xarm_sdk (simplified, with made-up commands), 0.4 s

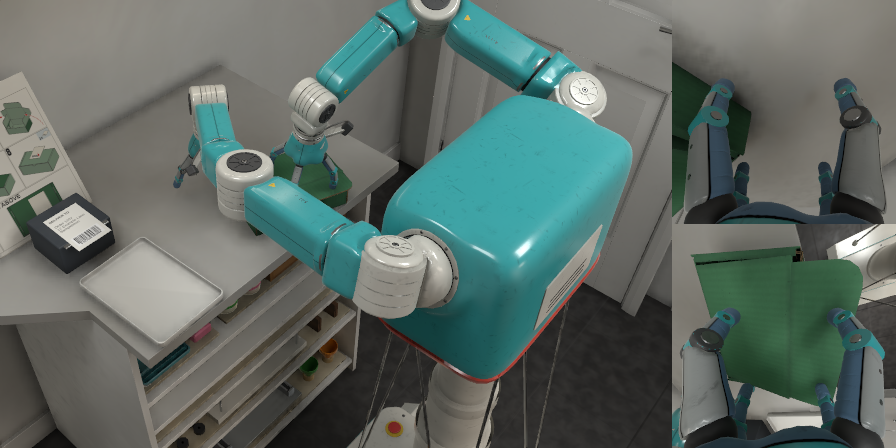R 441 17 123, 20 -9 -97, -39 91 -17, 118, tips 0 -66 123, 65 0 123, 0 65 123, -66 0 123. L 640 89 56, 17 -7 -98, 36 93 0, 126, tips 0 73 123, 72 0 123, 0 -73 123, -73 0 123. Base. Camera -356 917 1164, 44 -56 -70, -77 -64 3
right.set_servo_cartesian([440.8, 16.7, 123.1, -170.4, 8.6, -155.2])
right.set_gripper_position(793)
right.move_thumb(0.0, -65.7, 122.9)
right.move_index(65.1, 0.0, 123.3)
right.move_middle(0.0, 65.3, 123.1)
right.move_ring(-65.8, 0.0, 123.2)
left.set_servo_cartesian([640.4, 89.5, 56.5, -179.8, 10.9, 158.7])
left.set_gripper_position(850)
left.move_thumb(0.0, 72.7, 123.1)
left.move_index(72.2, 0.0, 123.2)
left.move_middle(0.0, -73.2, 123.2)
left.move_ring(-72.6, 0.0, 123.4)
base.move(0.0, 0.0, 0.0)

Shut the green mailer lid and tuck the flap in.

right.set_servo_cartesian([437.1, 17.5, 117.9, -168.1, 10.8, -154.8])
right.set_gripper_position(796)
right.move_thumb(0.0, -65.6, 122.9)
right.move_index(65.1, 0.0, 123.0)
right.move_middle(0.0, 65.9, 122.9)
right.move_ring(-65.0, 0.0, 123.4)
left.set_servo_cartesian([636.6, 88.0, 46.9, -179.7, 11.0, 158.6])
left.move_thumb(0.0, 73.6, 123.6)
left.move_index(73.2, 0.0, 123.3)
left.move_middle(0.0, -73.1, 123.3)
left.move_ring(-72.5, 0.0, 123.5)
